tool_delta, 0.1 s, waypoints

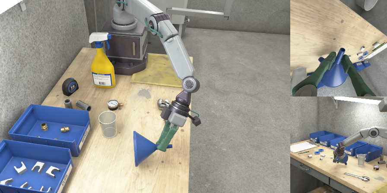R 56 637 498, -41 78 -47, 8 -48 -87, 16. Camera 714, 0 65 76, 100 0 0

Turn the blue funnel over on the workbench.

R500484503502494484484
